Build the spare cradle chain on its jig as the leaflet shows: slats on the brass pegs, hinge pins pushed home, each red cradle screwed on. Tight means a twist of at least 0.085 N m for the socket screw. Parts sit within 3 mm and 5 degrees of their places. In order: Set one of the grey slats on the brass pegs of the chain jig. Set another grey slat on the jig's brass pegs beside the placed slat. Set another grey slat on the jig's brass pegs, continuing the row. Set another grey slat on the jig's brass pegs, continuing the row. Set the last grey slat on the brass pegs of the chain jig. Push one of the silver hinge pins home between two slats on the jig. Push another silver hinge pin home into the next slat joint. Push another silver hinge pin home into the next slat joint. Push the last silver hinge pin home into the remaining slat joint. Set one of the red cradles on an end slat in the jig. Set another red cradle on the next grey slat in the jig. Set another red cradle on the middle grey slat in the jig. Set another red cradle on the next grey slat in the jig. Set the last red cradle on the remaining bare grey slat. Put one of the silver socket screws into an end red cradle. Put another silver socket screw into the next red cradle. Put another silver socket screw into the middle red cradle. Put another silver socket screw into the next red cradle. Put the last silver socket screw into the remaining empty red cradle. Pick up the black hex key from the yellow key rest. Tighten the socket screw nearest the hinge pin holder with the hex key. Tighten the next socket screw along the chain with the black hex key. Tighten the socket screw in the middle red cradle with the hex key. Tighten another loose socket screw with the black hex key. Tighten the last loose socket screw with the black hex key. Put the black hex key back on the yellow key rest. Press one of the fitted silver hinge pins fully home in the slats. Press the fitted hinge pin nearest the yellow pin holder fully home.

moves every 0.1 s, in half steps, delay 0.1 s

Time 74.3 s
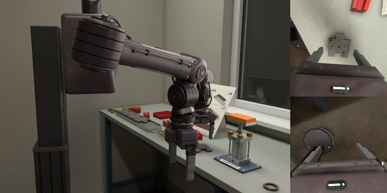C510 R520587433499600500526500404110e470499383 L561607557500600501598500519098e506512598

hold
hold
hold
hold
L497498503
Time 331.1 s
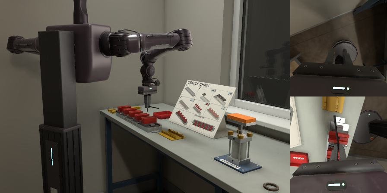C510 R501587642500600499433499426004e541490588 L370587693500600500600500506026e306496663

R495498511499402502500e494482519
R493498508499402502500e491486522
R493498510500402500500e494486519
R495498509502402501500e493494517
R495500511502400501500e493496517
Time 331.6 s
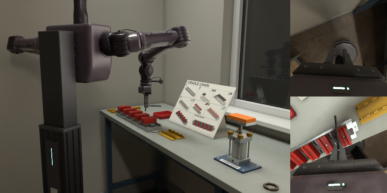C510 R499587645500600499521499402004e539487593 L369587693500600500600500506026e306496663

R495500511500400500500
R495498509500402500500
R493498508500402500500
R493498510499402502500
R495498511499400502500e487482521
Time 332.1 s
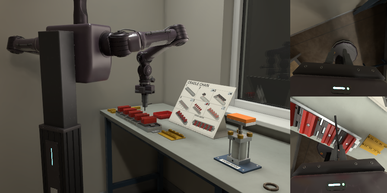C510 R497587649501600499592499460004e537484598 L369587693500600500600500506026e306496663

R495500511502400501500e488478517
R493500510502402501500e485480521
R493498508500402500500
R495498509500402500500
R495500511500402500500
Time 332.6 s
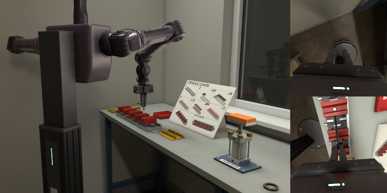C510 R496587652501600500591499542004e534479603 L369587693500600500600500506026e306496663

R495502509500406500500
R495502509499414502500e495500511
R496508505499426502500e497508510
R497514503500440500500
R499518502502464501500
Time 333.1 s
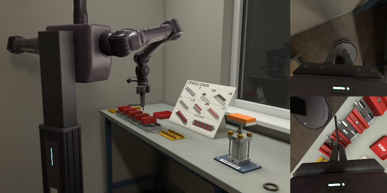C510 R494588655500600500526500597004e531477607 L369587693500600500600500506026e306496663

R500520500
R499512496500498500500
R499504496
hold
R501498498
